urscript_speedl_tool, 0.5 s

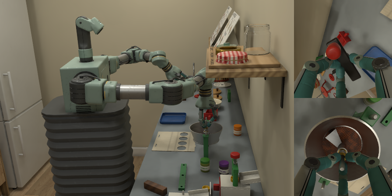R 247 637 1543, 0 100 0, -99 0 15, 12, tips 0 -13 147, 12 7 147, -12 7 147. L 187 544 1923, 60 77 20, -45 54 -71, 13, tips 0 22 146, 6 -9 141, -6 -9 141. Base. Camera 800, -2 30 95, 100 6 0

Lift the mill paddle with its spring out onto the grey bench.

speedl(in_tool([-0.002, 0.000, -0.023, 0.00, 0.00, 0.00]), a=5) # right
rq_move(255) # right
set_thumb([0.000, 0.014, -0.008]) # right
set_index([-0.023, -0.012, -0.012]) # right
set_middle([0.020, -0.013, -0.012]) # right
speedl(in_tool([-0.001, 0.000, 0.000, 0.00, 0.00, 0.00]), a=5) # left
rq_move(220) # left
set_thumb([0.000, 0.000, 0.000]) # left
set_index([0.000, 0.000, 0.000]) # left
set_middle([0.000, 0.000, 0.000]) # left
set_base([0.000, 0.000, 0.000])
